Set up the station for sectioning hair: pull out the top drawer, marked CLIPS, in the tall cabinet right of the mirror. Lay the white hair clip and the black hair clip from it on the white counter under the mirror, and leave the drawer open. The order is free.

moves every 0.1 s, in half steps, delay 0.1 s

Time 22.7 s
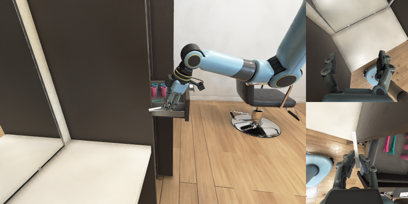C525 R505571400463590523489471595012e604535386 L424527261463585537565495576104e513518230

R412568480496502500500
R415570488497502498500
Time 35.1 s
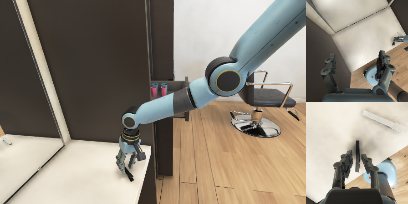C525 R465619371478597497580520557027e548529359 L424527261463585537565495576104e513518229

R520434497505500528529
R535430495505500535500
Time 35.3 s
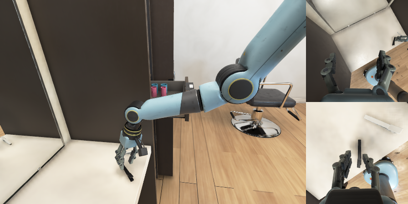C525 R465613371472596498579524557035e553532358 L424527261464585537565495576104e513518229

R547428494504500537520
R551428492505502535500
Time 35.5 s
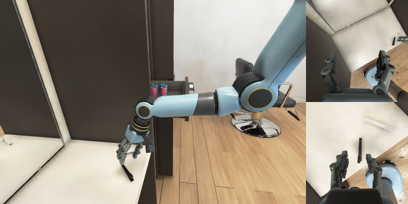C525 R471604370457590500574535558059e572541356 L424527261464585537565495576104e513518229

R545436493506502531500
R533450494505500524500
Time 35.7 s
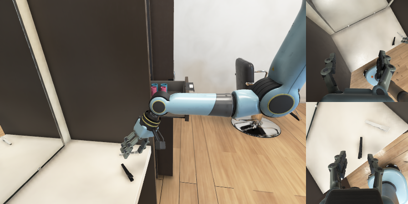C525 R474599370449586502571540558059e578542355 L424527261464585537565495576104e513518229

R521468496503500515500
R510486499501500507500
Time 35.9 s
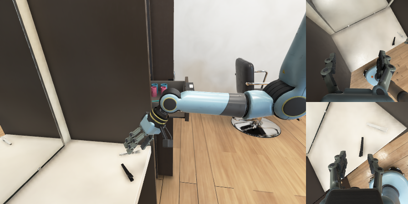C525 R477594369443582503568545559059e586543354 L424527261463585537565495576104e513518229

hold
hold
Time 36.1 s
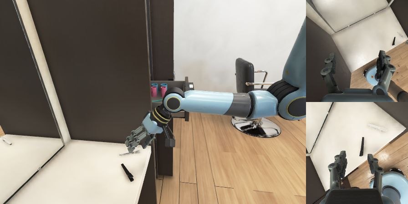C525 R478594369442581503567546559059e589544353 L424527261463585537565495576104e513518229

R500498500
hold
hold
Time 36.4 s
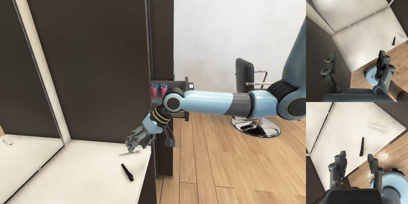C525 R478594369442581503567546559059e589544353 L424527261463585537565495576104e513518230

hold
hold
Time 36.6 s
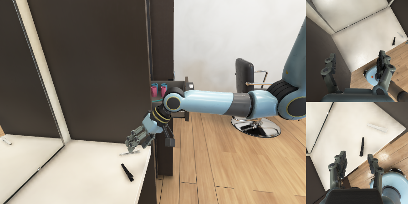C525 R478593369442581503567546559059e589544353 L424527261463585537565495576104e513518230

hold
hold
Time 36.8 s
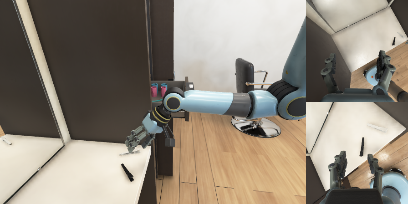C525 R478593369442581503567546559059e589544353 L424527261463585537565495576104e513518230

hold
hold
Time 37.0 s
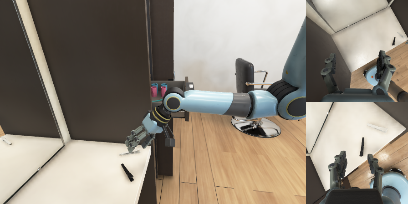C525 R478593369442581503567546559059e589544353 L424527261463585537565495576104e513518230

hold
hold
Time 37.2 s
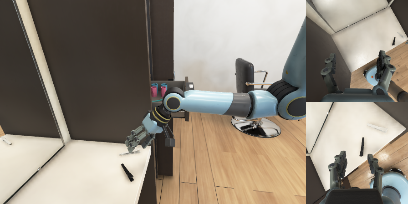C525 R478593369442581503567546559059e589544353 L424527261463585537565495576104e513518230

done
